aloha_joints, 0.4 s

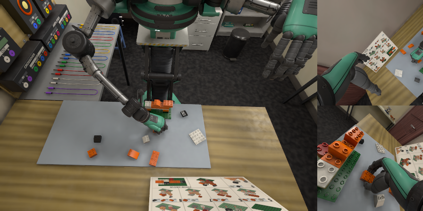R joints 63 30 -90 78 96 -42 -49, 465 -15 26, 2 0 -100, 10 100 0, 31, tips 15 23 124, 23 69 126, 6 69 125, -10 40 66, -21 39 59. L joints 81 61 -37 109 79 -99 25, 458 261 486, 0 0 -100, -97 25 0, 96, tips 15 12 123, 21 -106 124, 4 -106 125, -13 -107 122, -28 -104 102. Torso joints 344. Base. Camera 773 -18 739, -53 1 -85, -3 100 3
[1.406, 1.057, -0.652, 1.901, 1.387, -1.735, 0.444, 1.00, 0.015, 0.012, 0.123, 0.021, -0.106, 0.124, 0.004, -0.106, 0.125, -0.013, -0.107, 0.122, -0.028, -0.104, 0.102, 1.103, 0.531, -1.567, 1.366, 1.670, -0.737, -0.862, 0.32, 0.015, 0.023, 0.124, 0.023, 0.069, 0.126, 0.006, 0.069, 0.125, -0.010, 0.040, 0.066, -0.021, 0.039, 0.059, 0.344, 0.000, 0.000, 0.000]

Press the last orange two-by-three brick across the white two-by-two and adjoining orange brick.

[1.406, 1.057, -0.652, 1.901, 1.387, -1.735, 0.445, 1.00, 0.015, 0.012, 0.123, 0.021, -0.106, 0.124, 0.004, -0.106, 0.125, -0.013, -0.107, 0.122, -0.028, -0.104, 0.102, 1.112, 0.543, -1.566, 1.388, 1.664, -0.741, -0.842, 0.14, 0.016, 0.036, 0.121, 0.023, 0.061, 0.124, 0.006, 0.063, 0.123, -0.010, 0.040, 0.064, -0.021, 0.039, 0.058, 0.344, 0.000, 0.000, 0.000]
